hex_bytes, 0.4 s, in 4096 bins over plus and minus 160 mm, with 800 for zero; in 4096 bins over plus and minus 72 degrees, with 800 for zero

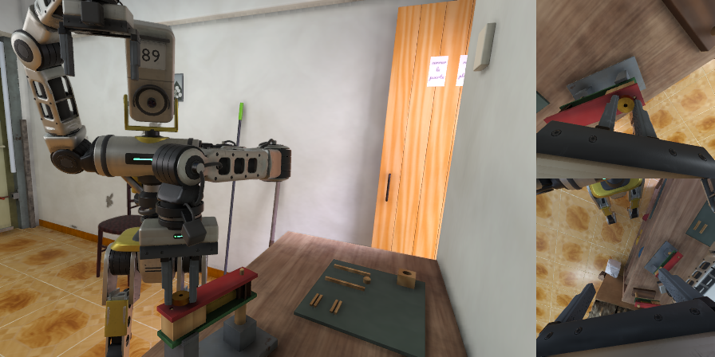R -337 -100 602, 0 100 0, 99 0 16, 110. L -127 265 423, 0 100 0, -97 0 -26, 26. Base. Camera 1311, 1 17 99, 100 -5 0

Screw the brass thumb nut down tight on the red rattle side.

800800800800800800000800800800800803B67D8A800800800
